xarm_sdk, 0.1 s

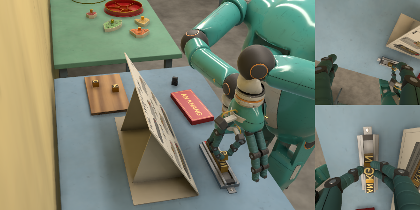R 392 159 77, -1 -1 -100, 96 -27 0, 16, tips 0 -16 145, 12 14 145, -12 20 146. L 516 323 255, 0 0 -100, 0 -100 0, 126, tips 0 75 145, 12 -74 147, -12 -74 147. Base. Camera 1024 789 836, -43 -70 -57, -86 50 3
right.set_servo_cartesian([391.8, 158.6, 76.6, -179.7, 0.6, 74.1])
right.set_gripper_position(107)
right.move_thumb(0.0, -16.0, 145.0)
right.move_index(11.5, 14.1, 145.2)
right.move_middle(-11.5, 20.0, 146.4)
left.set_servo_cartesian([516.4, 323.0, 254.6, -180.0, -0.1, -0.1])
left.set_gripper_position(850)
left.move_thumb(0.0, 75.1, 145.4)
left.move_index(11.5, -74.0, 146.6)
left.move_middle(-11.5, -74.0, 146.6)
base.move(0.0, 0.0, 0.0)

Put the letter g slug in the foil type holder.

right.set_servo_cartesian([404.1, 189.6, 69.6, -179.8, -0.1, 74.1])
right.set_gripper_position(6)
right.move_thumb(0.0, -7.2, 141.8)
right.move_index(11.5, 12.6, 144.1)
right.move_middle(-11.5, 6.9, 142.3)
left.set_servo_cartesian([516.3, 322.9, 254.7, -180.0, -0.1, -0.1])
base.move(-0.2, 0.0, 0.0)
